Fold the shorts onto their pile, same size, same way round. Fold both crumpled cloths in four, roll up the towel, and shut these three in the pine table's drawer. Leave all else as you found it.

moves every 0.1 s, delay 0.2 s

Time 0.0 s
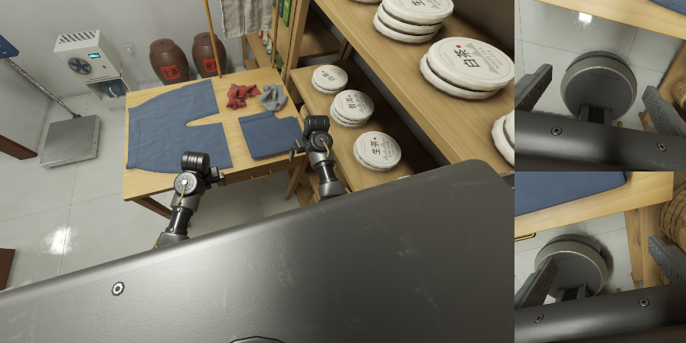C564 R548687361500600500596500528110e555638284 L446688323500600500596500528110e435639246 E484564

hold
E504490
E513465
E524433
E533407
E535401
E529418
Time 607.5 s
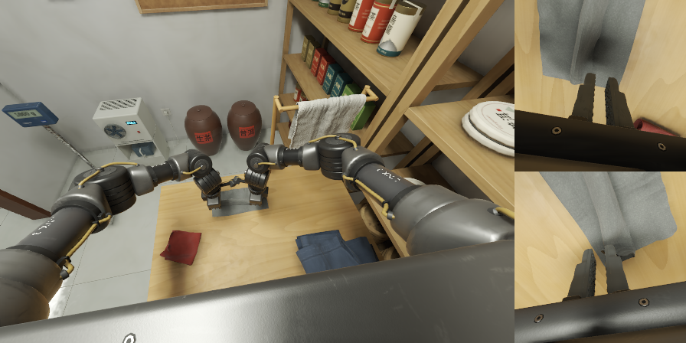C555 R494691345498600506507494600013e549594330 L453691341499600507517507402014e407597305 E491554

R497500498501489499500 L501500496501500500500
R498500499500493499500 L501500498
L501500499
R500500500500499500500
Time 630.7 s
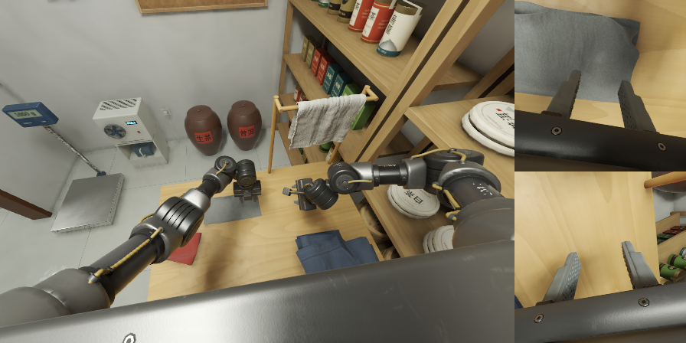C555 R535674345483587547487451586051e610591315 L486695348500600500599500512047e446615294 E491554

L501519500
L501515500
L500511500
L500507500
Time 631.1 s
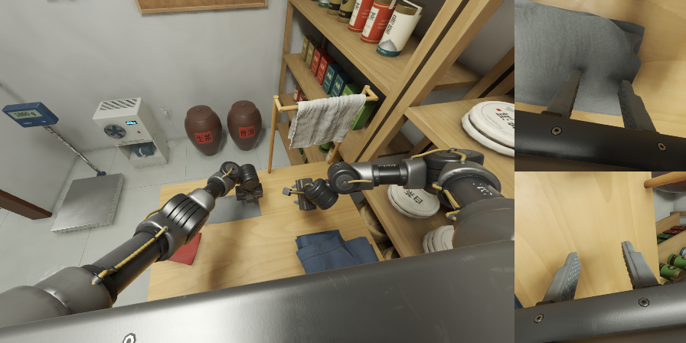C555 R535674345483587547487451586051e610591315 L487702348500600499599500516047e449614295 E491554

hold
hold
hold
hold
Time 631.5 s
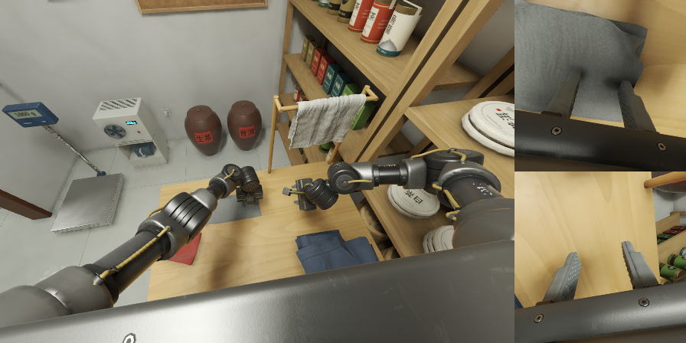C555 R535674345483587547487451586051e610591315 L487704348500600500599500515047e451613295 E491554

L500502500
L500503500
L500503500
L500502500500500500497
L500503500500500500496
R500500500 L500503500500500500509
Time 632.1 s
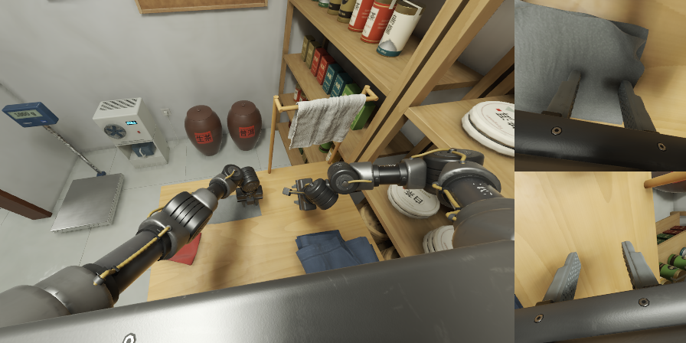C555 R535674345483587547487451586051e610591315 L487705348500600500599500515047e451612295 E491554

hold
hold
hold
hold
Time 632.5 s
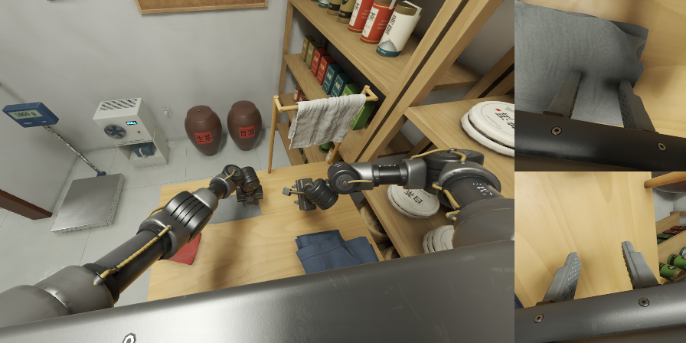C554 R535674346483587547487451586051e610591316 L487705349501600500599499515046e452612296 E491554

hold
L499502499500500500497
hold
L499503499
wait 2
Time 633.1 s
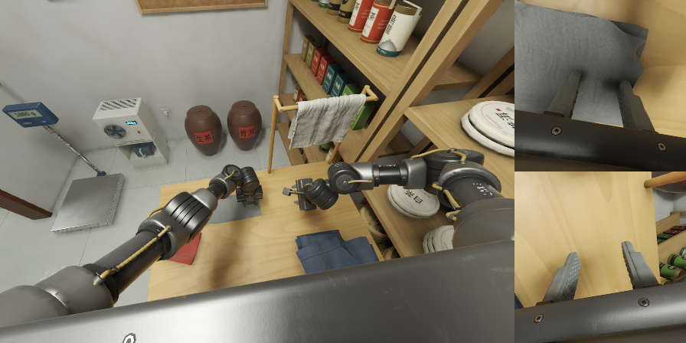C555 R535674345483587547487451586051e610591315 L487705349501600500599499515043e451613295 E491554

hold
L499503499500499501496
hold
hold
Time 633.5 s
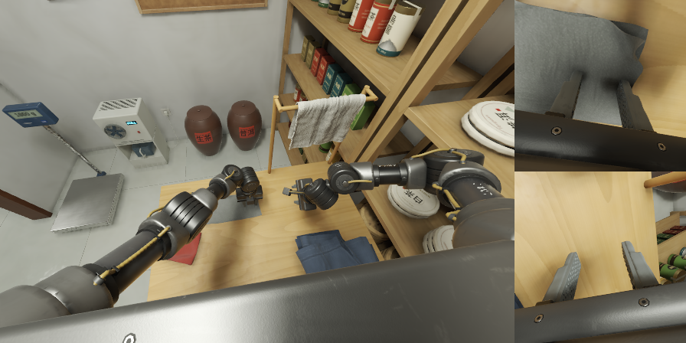C554 R535674346483587547487451586051e610591315 L487705349501600500599499515039e451613295 E491554

hold
L499503499499500500496
hold
hold
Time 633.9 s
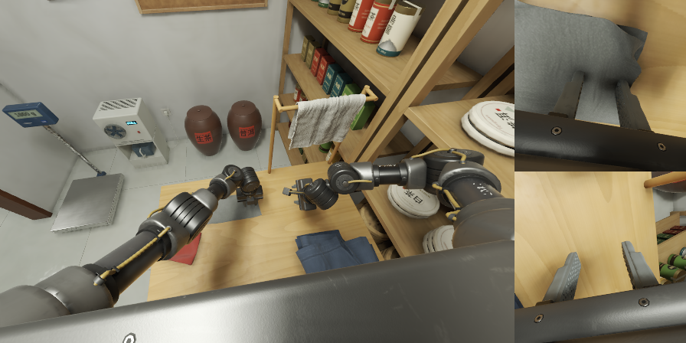C554 R535674346483587547487451586051e610591315 L487705349501600500599499516035e451613295 E491554

hold
L499503499500500501496
hold
hold
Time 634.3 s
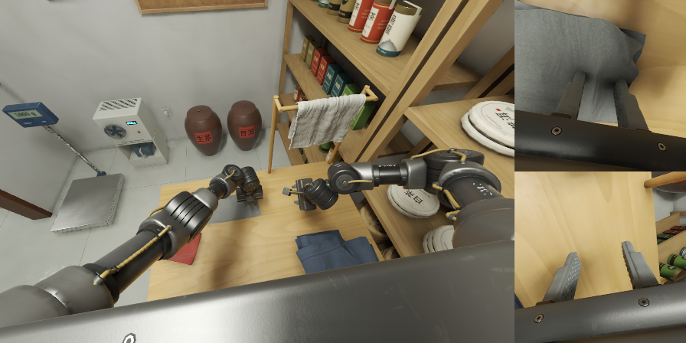C554 R535674346483587547487451586051e610591315 L487705349501600500599499516032e451612296 E491554

L498503499
L498503499500500500496
hold
hold
hold
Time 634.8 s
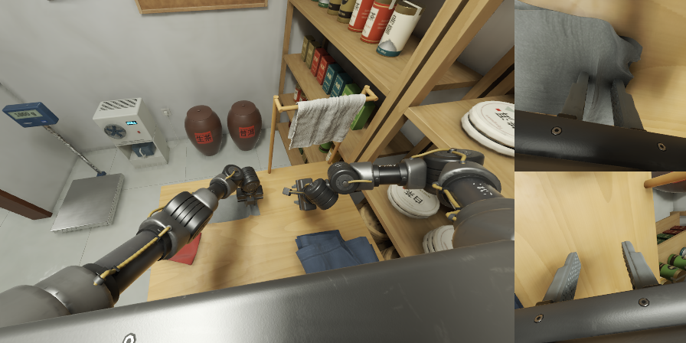C554 R535674346483587547487451586051e610591315 L487705349501600500599499515028e451613295 E491554

L498504499499500501496
hold
L498503499
L498503499500500500497
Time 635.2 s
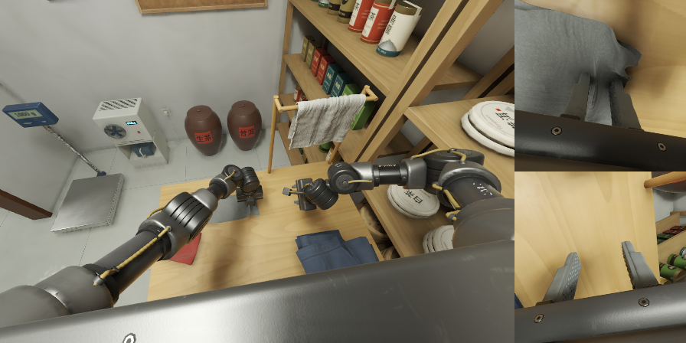C554 R535674346483587547487451586051e610591315 L487705349501600500599499515025e451612295 E491554

L498503499500500500496
hold
hold
hold
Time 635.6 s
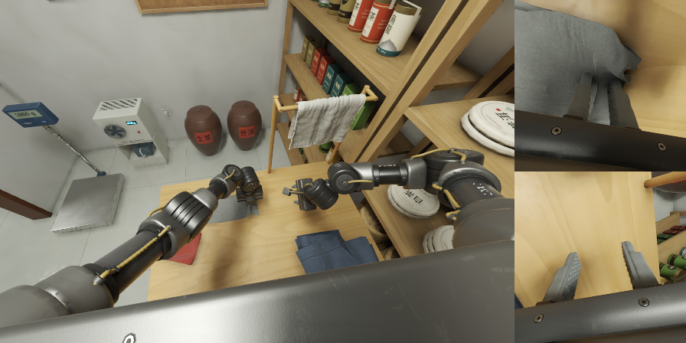C555 R535674345483587547487451586051e610591315 L487705349501600500599499515021e451612295 E491554

L499503499500499501495
hold
hold
hold
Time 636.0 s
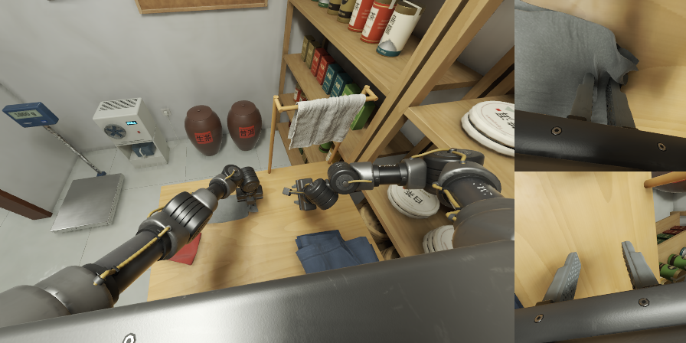C554 R535674346483587547487451586051e610591315 L487705349501600500599499516016e451613295 E491554

L498503499499500500497
L498503499499500500497
L498503499499500501497
L498503499500500501500
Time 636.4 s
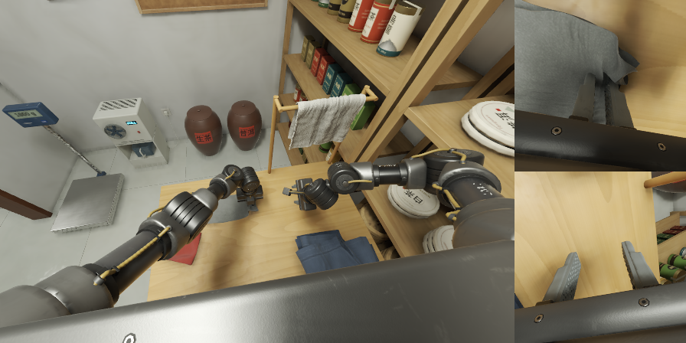C554 R535674346483587547487451586051e610591315 L487705349501600500599499516014e451612296 E491554

L498503498500500501497
hold
hold
L499503499
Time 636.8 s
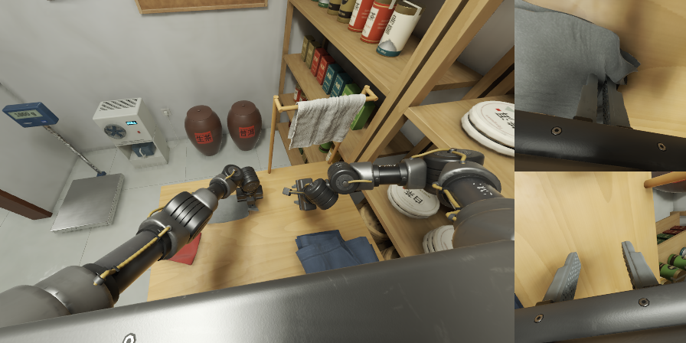C554 R535674346483587547487451586051e610591315 L487705349500600500599500516008e451612295 E491554

hold
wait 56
L499502499500500500505
hold
hold
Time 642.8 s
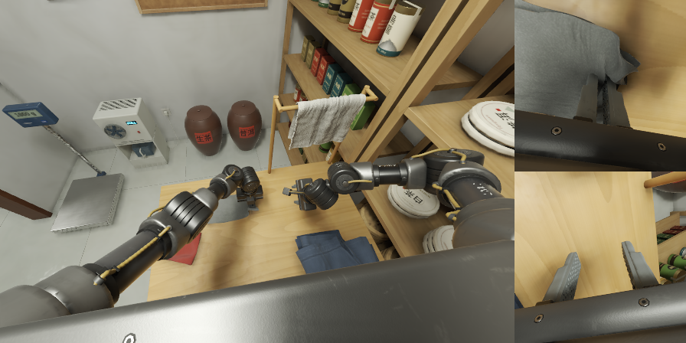C554 R535674346483587547487451586051e610591315 L487705349500600500599500516008e451612296 E491554

hold
L500503499499500500493
L500503499499500500493
L500503499500500500493
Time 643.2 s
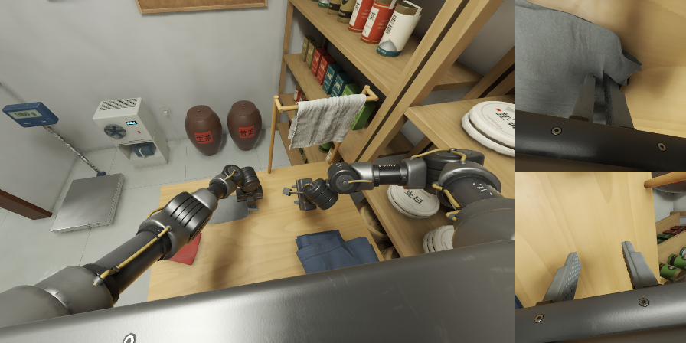C555 R535674346483587547487451586051e610591315 L487705349500600500599500516013e451612295 E491554

hold
L499502499
hold
L500503499
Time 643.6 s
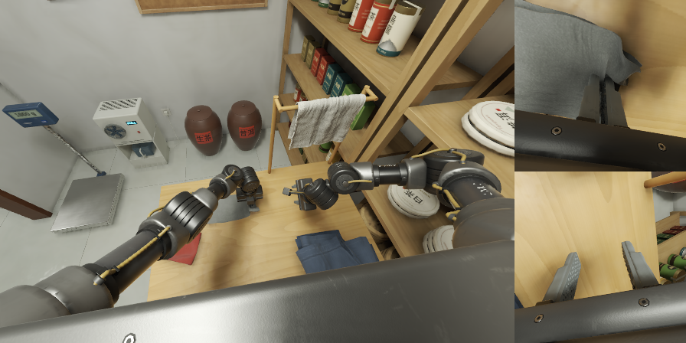C554 R535674346483587547487451586051e610591315 L487705349500600500599500515005e451612295 E491554

L500503499
hold
hold
hold
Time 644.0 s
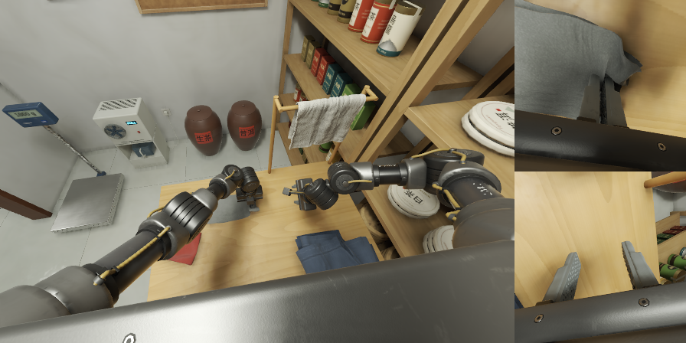C554 R535674346483587547487451586051e610591316 L487705349500600500599500516004e451613295 E491554

hold
hold
hold
hold
hold
hold
hold
hold
hold
hold
L500502499
hold
L500503499
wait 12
L500502499
hold
L500503499
hold
hold
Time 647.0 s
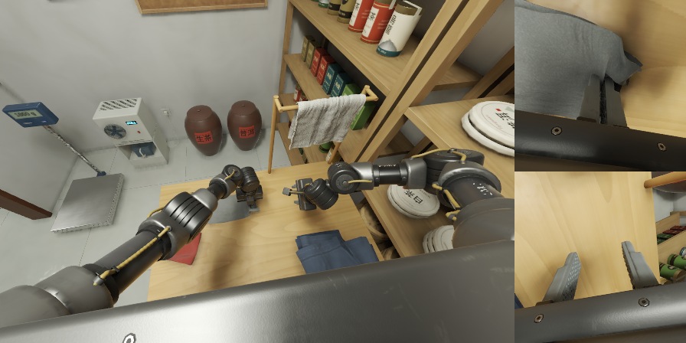C555 R535674345483587547487451586051e610591315 L487705349500600500599500516004e451613295 E491554

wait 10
L500502499
hold
hold
L500500500
hold
L500500500500500500495
hold
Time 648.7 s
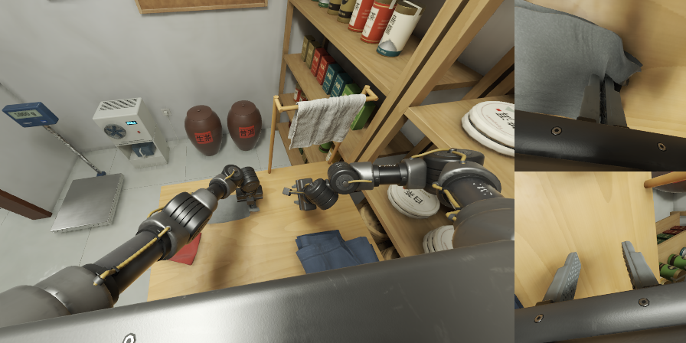C555 R535674345483587547487451586051e610591315 L487705349500600500599500516003e451613295 E491554

L500501500500500500506
hold
L500500500
hold
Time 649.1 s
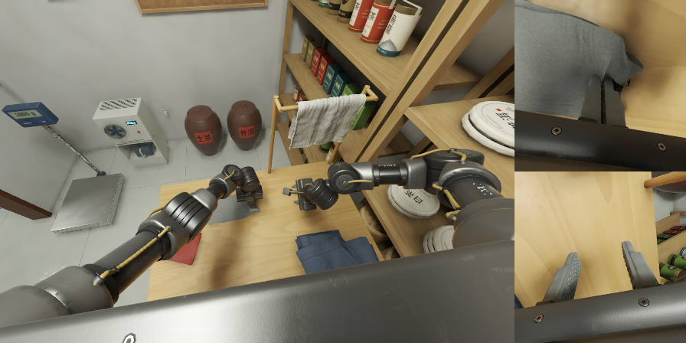C555 R535674345483587547487451586051e610591315 L487705349500600500599500515003e451612295 E491554

L500501500500500500497
hold
L500500500
hold
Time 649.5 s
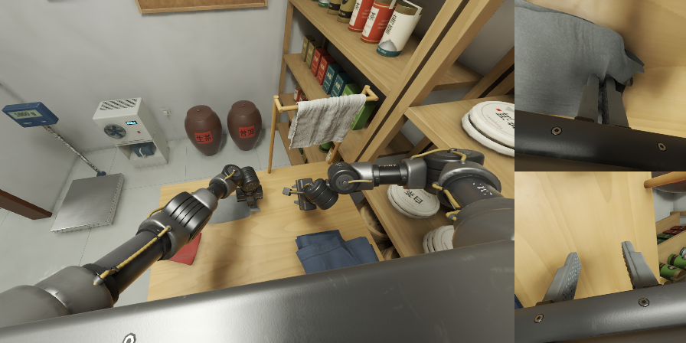C555 R535674345483587547487451586051e610591315 L487705349500600500599500516006e451613295 E491554

R500500500
L500501500500500500497
hold
hold
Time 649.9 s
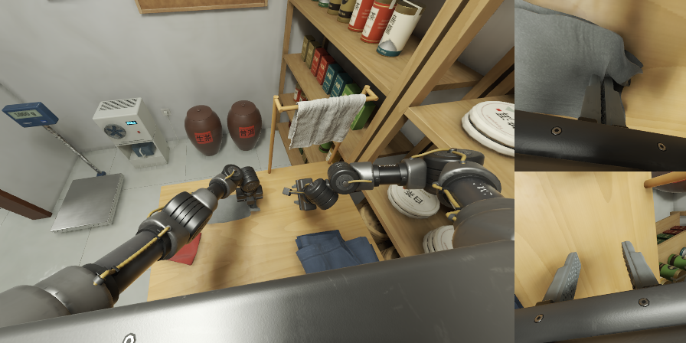C555 R535674345483587547487451586051e610591315 L487705349500600500599500515002e451612295 E491554

hold
L499500499
L498499498500500499500
L496496498500500498500
L495492498500500497500
L494488499500500496500
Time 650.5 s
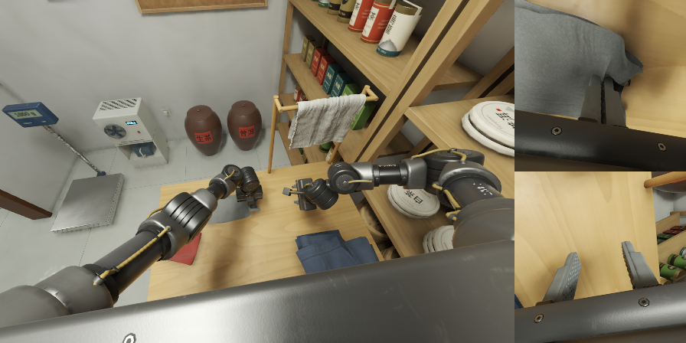C555 R535674345483587547487451586051e610591315 L487705349501600500599499516002e450613295 E491554

L493486499501500495500
L492485498501500495500
L492485498501500495500
L494486499500500495500
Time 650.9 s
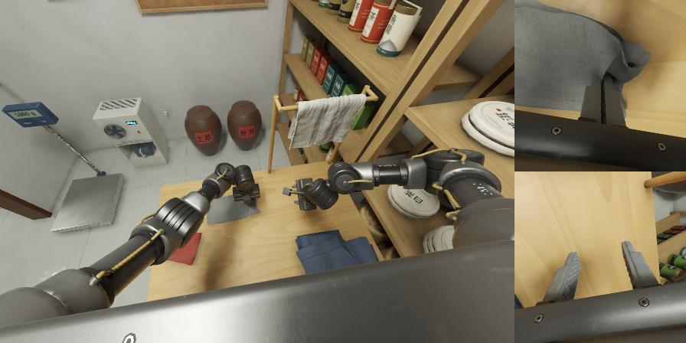C555 R535674345483587547487451586051e610591315 L485701348506600501599494515002e444617293 E491554

L495489499500500496500
L496492499500500497500
L497495499
hold
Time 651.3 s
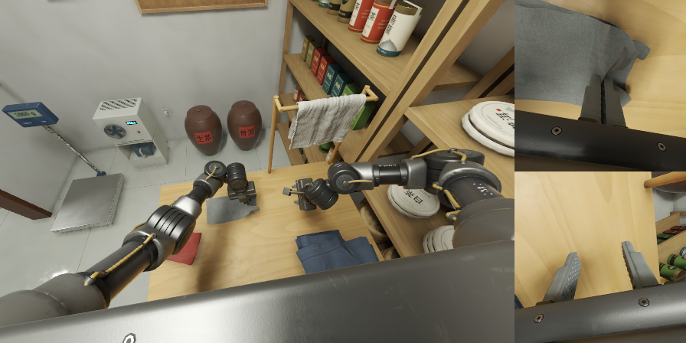C555 R535674345483587547487451586051e610591315 L482696348512599502598488516002e439620290 E491554

L500499500
hold
hold
hold
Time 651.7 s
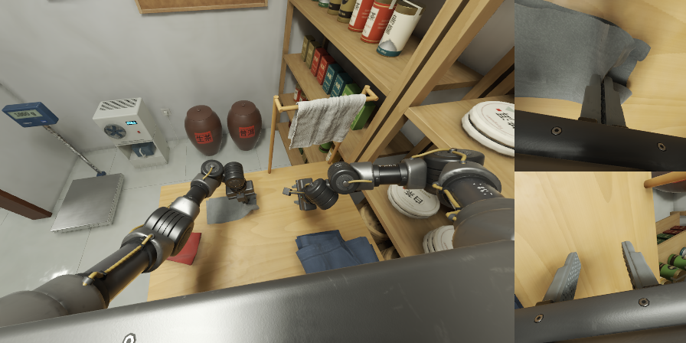C555 R535674345483587547487451586051e610591315 L481694347513599502598487515002e438621289 E491554

hold
hold
L501499500
L504499500500500501500
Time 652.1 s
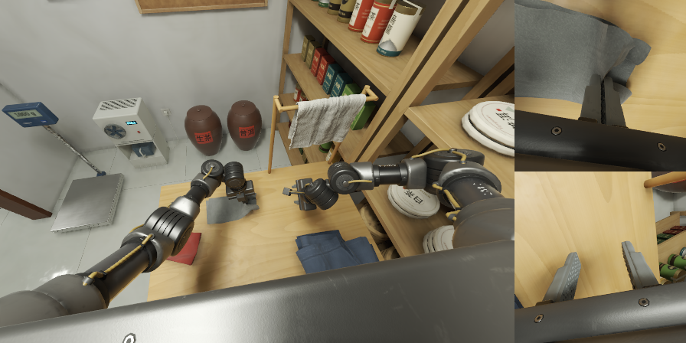C555 R535674345483587547487451586051e610591315 L482694347513599502598487515002e438621289 E491554

L507499501500500502500
L509499502500500503500
L511499502499500504500
L512500503499500505500
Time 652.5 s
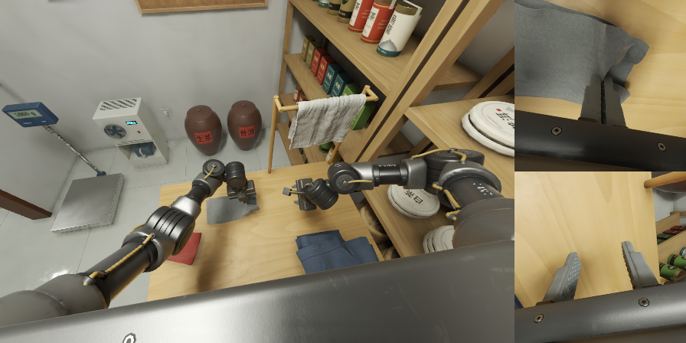C555 R535674345483587547487451586051e610591315 L483694348512599502598488515002e440620290 E491554

L513503502499500505500
L512506502500500505500
L509510501500500505500
L505512500500500504500
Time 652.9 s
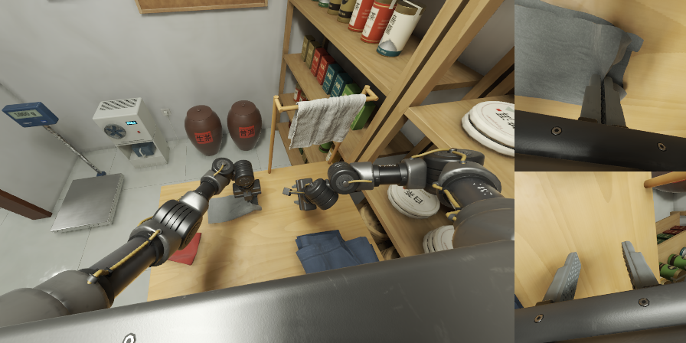C555 R535674345483587547487451586051e610591315 L487695349506600500599494516002e445617293 E491554

L500512500
L497510500500500501500
L495508500
L496506499
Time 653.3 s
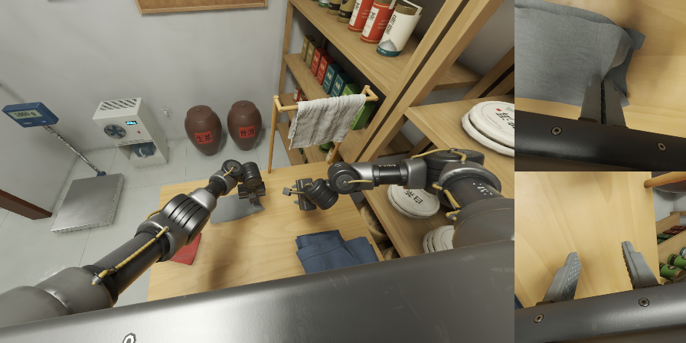C555 R535674345483587547487451586051e610591315 L489699349501600500599499516002e450613295 E491554

hold
hold
hold
L500501500
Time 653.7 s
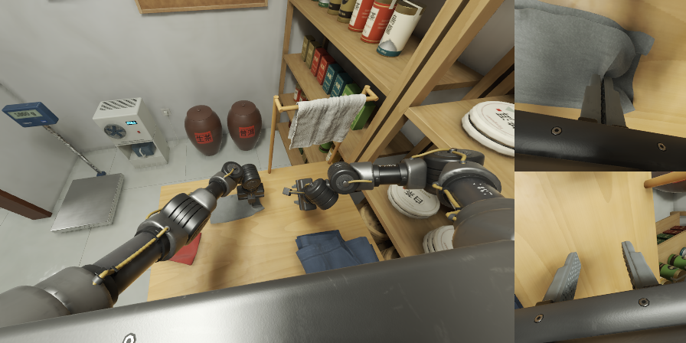C555 R535674345483587547487451586051e610591315 L488701349500600500599500516002e450614295 E491554

L499502500
L499504500
L499505500
L500505500
L500505499
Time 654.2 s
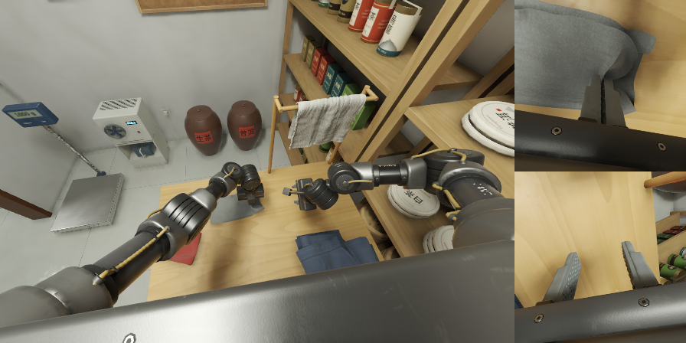C555 R535674345483587547487451586051e610591315 L488702349500600500599500515002e450613295 E491554

L499505499
hold
L500502500
hold
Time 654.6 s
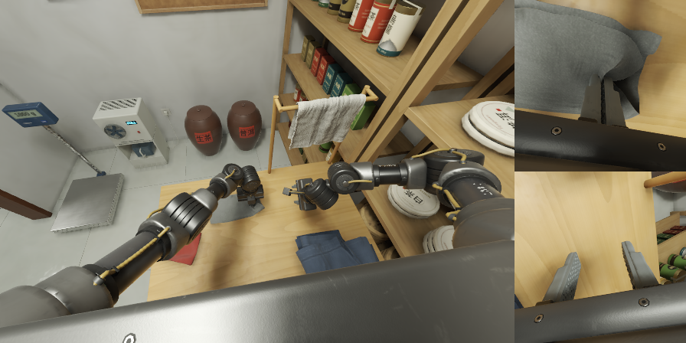C555 R535674345483587547487451586051e610591315 L488704349500600500599500516002e451613295 E491554

hold
hold
hold
hold
hold
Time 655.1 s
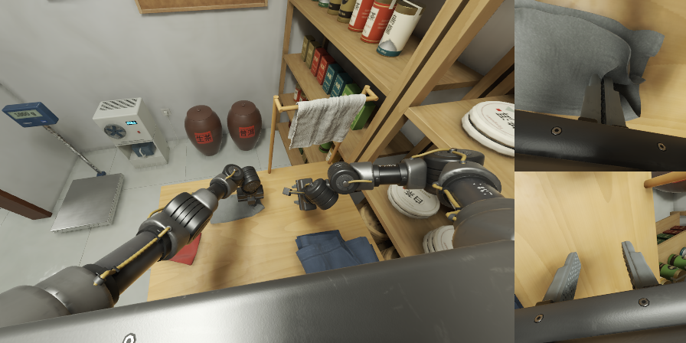C555 R535674345483587547487451586051e610591315 L488704349500600500599500516002e451613295 E491554

hold
L500501500
Le503494504
L500501500
L500501500
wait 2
